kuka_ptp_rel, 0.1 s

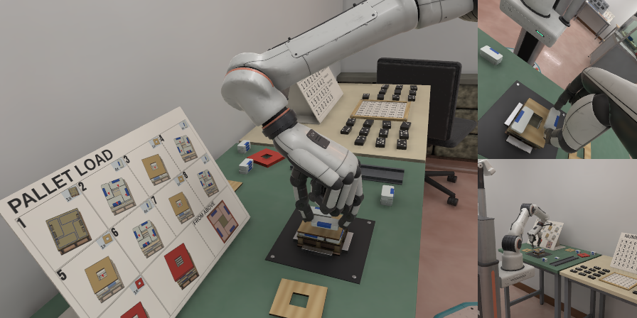R joints -27 48 63 -28 127 161, 540 293 81, 0 0 -100, -100 2 0, 29, tips 21 30 176, 21 97 178, 9 64 89, -14 60 80, -31 59 72. Torso joints 479. Base. Camera 419 871 483, 41 -81 -42, -90 -42 -9

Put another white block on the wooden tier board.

PTP_REL {A1 0.09, A2 0.00, A3 0.48, A4 0.57, A5 -0.81, A6 0.48}
GRIP(14.1)
